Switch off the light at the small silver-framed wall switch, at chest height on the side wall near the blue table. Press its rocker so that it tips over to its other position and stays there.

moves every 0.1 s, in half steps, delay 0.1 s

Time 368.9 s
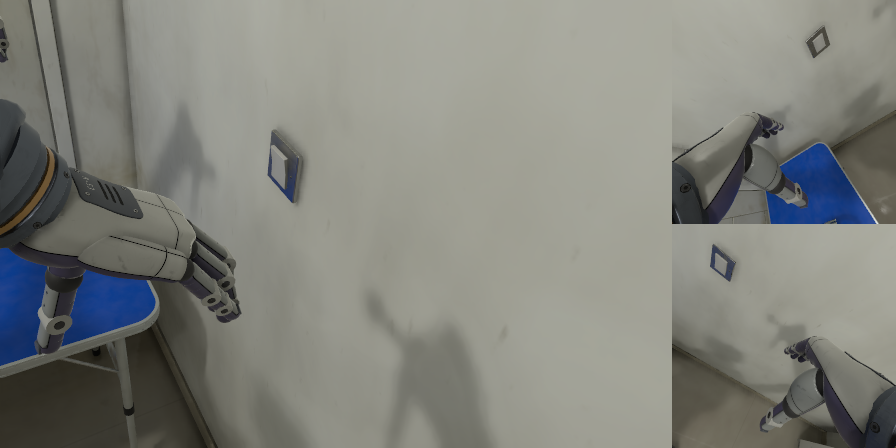C537 R472577321500600500584500554096t515488623i521606624m504606625r487607622l472604602e457562231 L379583429500600500416500446096t515512623i521394624m504394625r487393622l472396602e278551405

hold
B505500500
B517500500
B528500500
B530500500
B521500500
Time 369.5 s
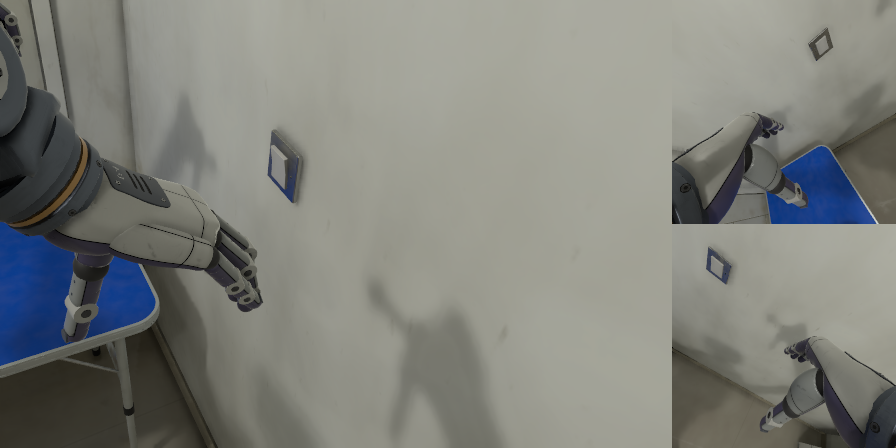C537 R480577326500600500584500554096t515488623i521606624m504606625r487607622l472604602e465562236 L387583434500600500416500446096t515512623i521394624m504394625r487393622l472396602e286551411

hold
hold
hold
hold
hold
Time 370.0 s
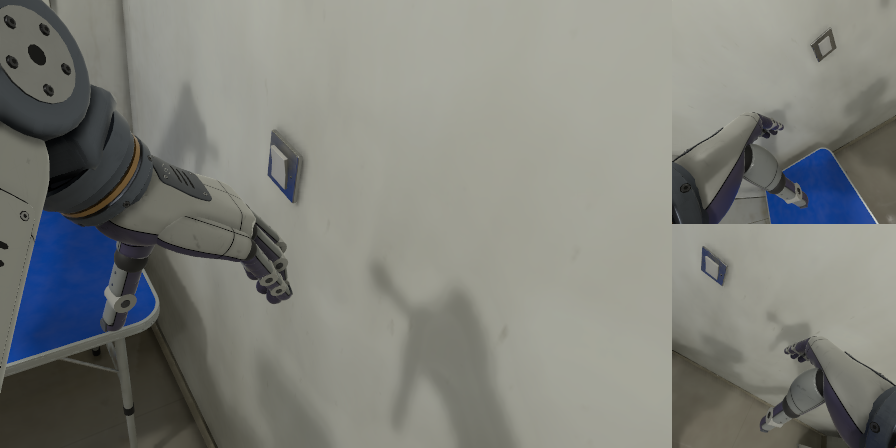C537 R480576326500600500584500554096t515488623i521606624m504606625r487607622l472604602e467562237 L388582434500600500416501446096t515512623i521394624m504394625r487393622l472396602e288551412

hold
hold
hold
hold
hold
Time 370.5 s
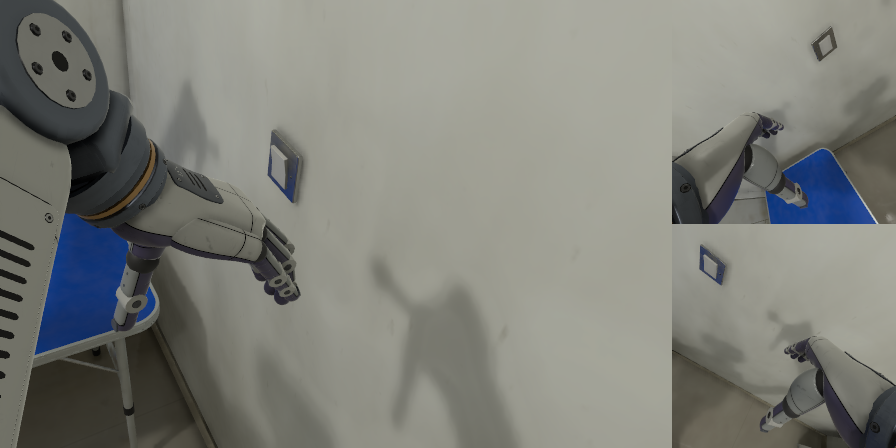C537 R482578327500600500584500554096t515488623i521606624m504606625r487607622l472604602e467562237 L390583436500600500416500446096t515512623i521394624m504394625r487393622l472396602e288551412

hold
Rt505503501i500503499
Rt534524502i501513494m500508499r500503499
Rt556554489i503522488m500522495r499512496l498504497
Rt551579468i505531477m500535486r497524488l494507495
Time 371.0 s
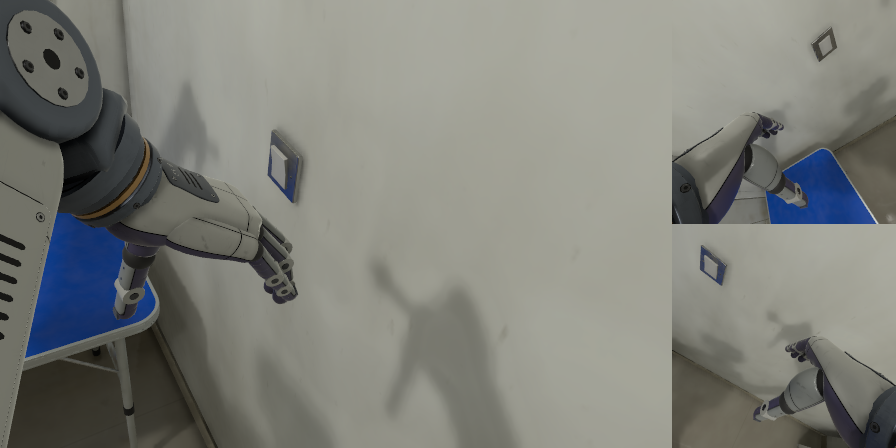C537 R482578327500600500584500554090t552512624i522618619m504617624r487612620l471605602e467562237 L390583436500600500416500446096t515512623i521394624m504394625r487393622l472396602e288551412

Rt513586454i504524480m500531484r496527484l491513489
Rt484563463m501518487r497518487l491515486
Ri501506494m501510491r498510492l494511489
Rt487509497i501501499m500504496r499504496l497505494
Rt496497506i502497503m500482512r500492506l499502498
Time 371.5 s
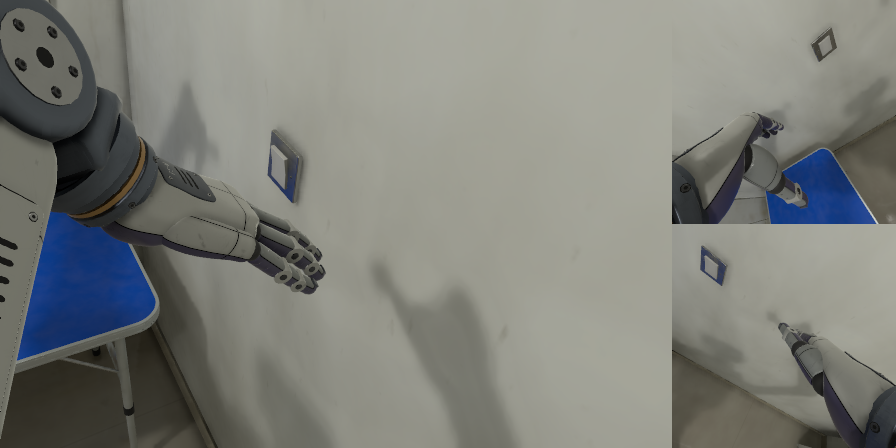C537 R482577327500600500584500554029t560601576i526640601m505650605r483640603l462618591e467562237 L389583435500600500416500446096t515512623i521394624m504394625r487393622l472396602e288551412

Rt494489512i503487511m500424518r503446519l502479512
Rt486483515i503481514m501396481r506405493l510436507
Rt476482511i501477514m501421444r506415452l516422474
Rt482488506i500484509m501469445r502459440l511450453
Rt490494502r501494464l507487460
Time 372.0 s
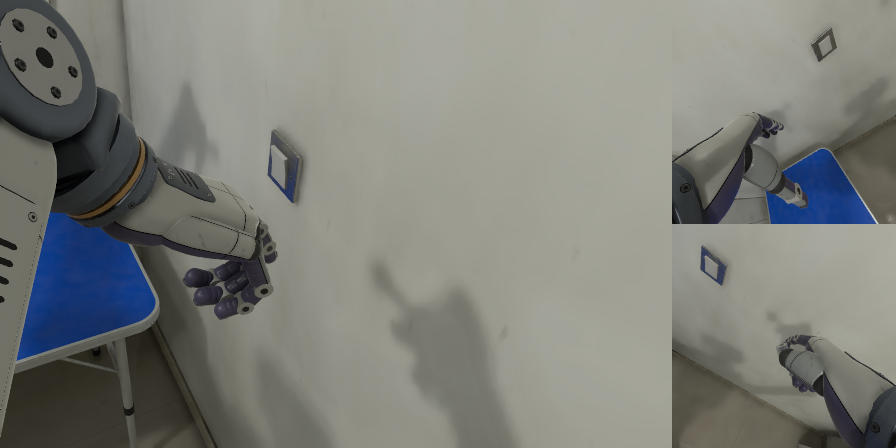C537 R482577327500600500584500554000t537583593i529616618m505540579r489538581l474540583e467562237 L389583435500600500416500446096t515512623i521394624m504394625r487393622l472396602e288551412

Rt499497501i500496502m500501493l502500483
Rt500498501m500500498r500500497l501500494
R498504506500500498500t500498500m500500499l501500498
R495510518502500496500t500499500r500500499
R487522541507498490500
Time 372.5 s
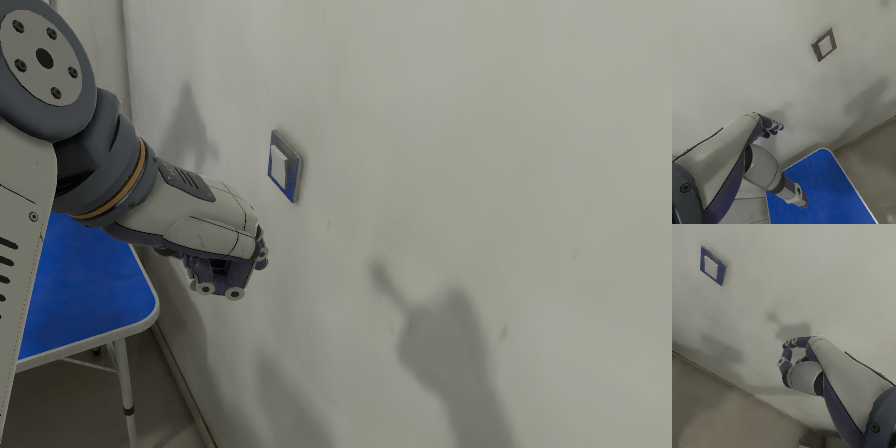C537 R482578328501600501584499554000t533578595i529610621m506540564r490538559l478537555e467562238 L389583435500600500416500446096t515512623i521394624m504394625r487393622l472396602e288551412

R479536569511498485500
R474546586516498479500
R473548592516498477500
R475548592516498477500
R475550594518498477500
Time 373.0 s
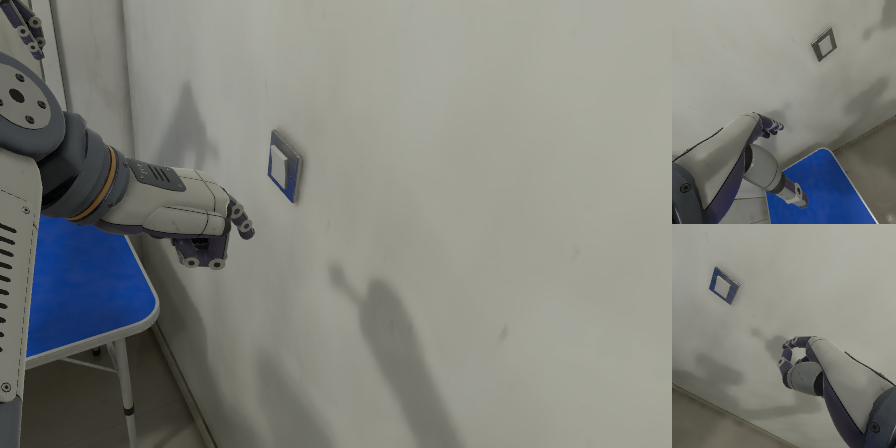C537 R477587347516598511582481555000t533578595i529610621m506540564r490538559l478537555e468566247 L389583435500600500416500446096t515512623i521394624m504394625r487393622l472396602e288551412

R479550593518498477500
R481550595516496477500
R483548597516496477500
R485548597518498477500
R489548599518498477500
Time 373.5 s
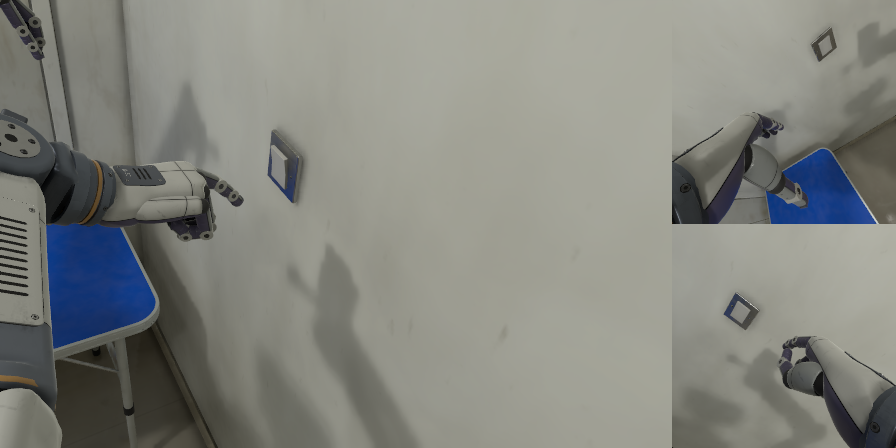C537 R473600374536590526573456552000t533578595i529610621m506540564r490538559l478537555e466574270 L389583435500600500416500446096t515512623i521394624m504394625r487393622l472396602e288551412

R493548600516498477500e472522582
R497546600516498477500e466508582
R501544598518498477500e460496581
R509544599518498477500e447472586
R519542600518498477500e431456597
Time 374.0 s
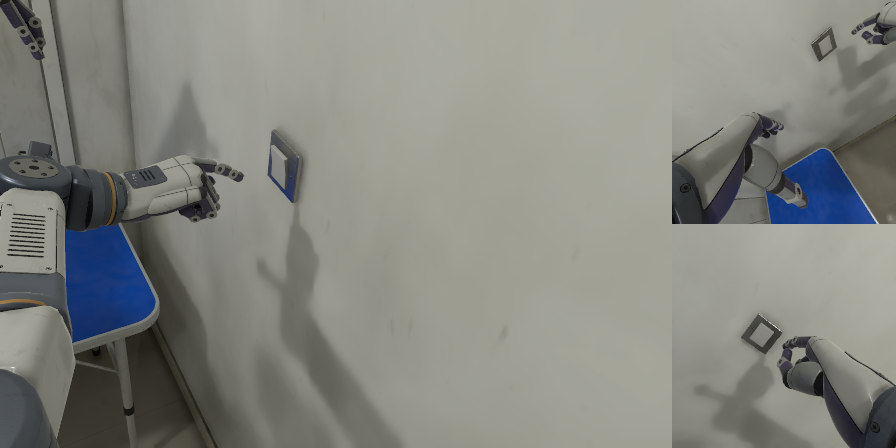C537 R472612400551577539562436545000t533578595i529610621m506540564r490538559l478537555e456575291 L389583435500600500416500446096t515512623i521394624m504394625r487393622l472396602e288551412

R529530590516498479500e425464591
R537520571513498483500e432484577
R537512547509500487500e450500552
R530504526507500492500e470504530
R519502511504500496500e485506515
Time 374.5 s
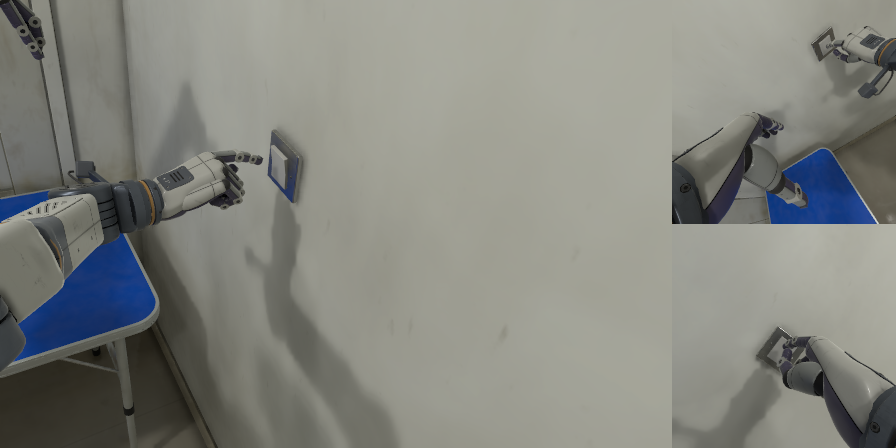C537 R479617416560565546552424540000t533578595i529610621m506540564r490538559l478537555e443571307 L389583436500600500416500446096t515512623i521394624m504394625r487393622l472396602e288551412

R510498503
R504498500
hold
hold
hold
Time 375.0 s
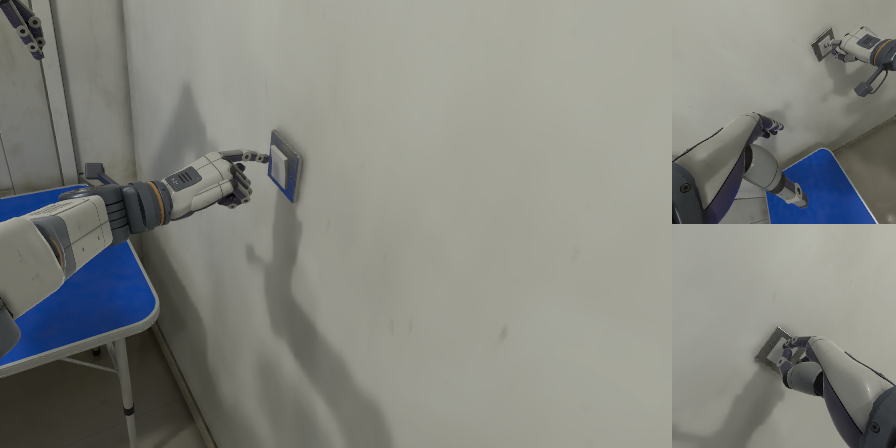C537 R481617417561564547551423539000t533578595i529610621m506540564r490538559l478537555e441572309 L389583435500600500416500446096t515512623i521394624m504394625r487393622l472396602e288551412

R506500500
R510500501
R512500501
R510502503
R512502503
R512500505
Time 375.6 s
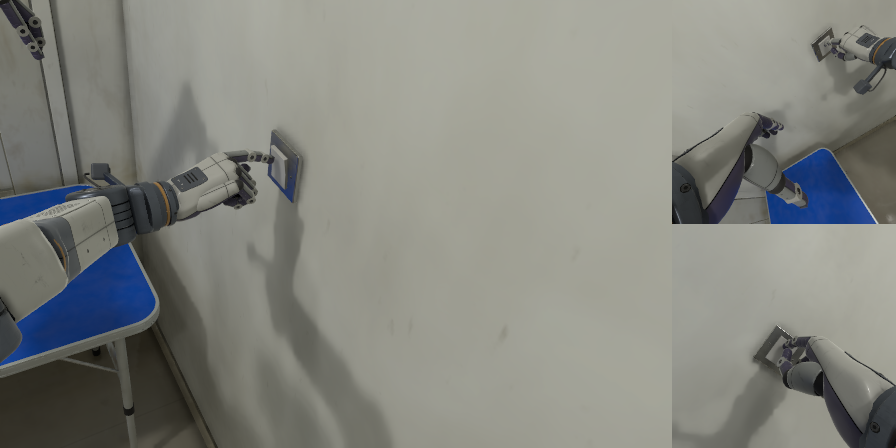C537 R484618418561564547551423539000t533578595i529610621m506540564r490538559l478537555e441573309 L389583435500600500416500446096t515512623i521394624m504394625r487393622l472396602e288551412

R512498505
R510500505i499500500
R500502500
R500504498
hold
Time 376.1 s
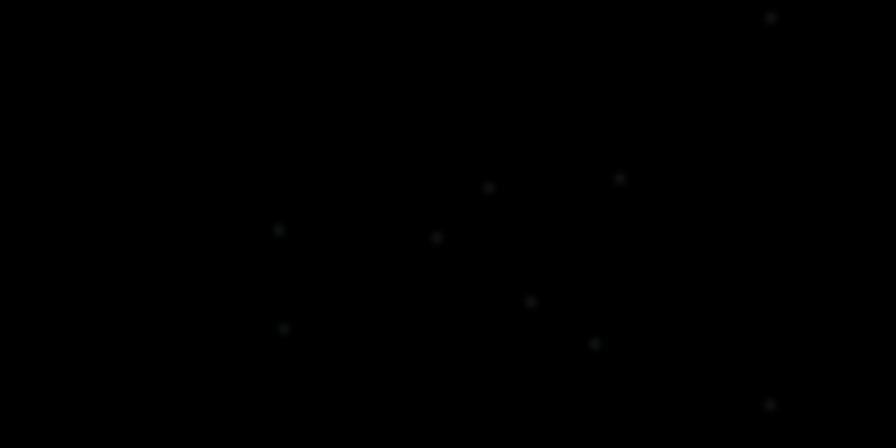C537 R485617418561564547550423539000t533578595i529610622m506540564r490538559l478537555e441573309 L389583435500600500416500446096t515512623i521394624m504394625r487393622l472396602e288551412

hold
hold
hold
R487500491
R467500480
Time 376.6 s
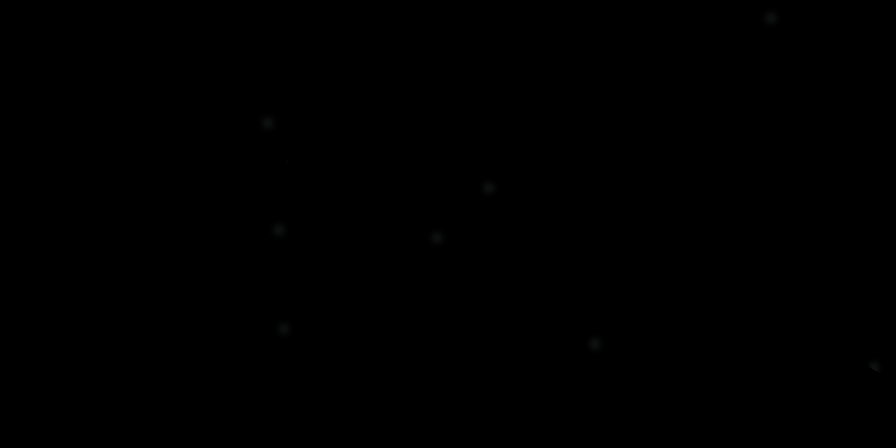C537 R485617418561564547551423539000t533578595i528610621m506540564r490538559l478537555e442573309 L389583435500600500416500446096t515512623i521394624m504394625r487393622l472396602e288551412

R443500464
R423500450
R412498443
R410500443
R416502448e505478488
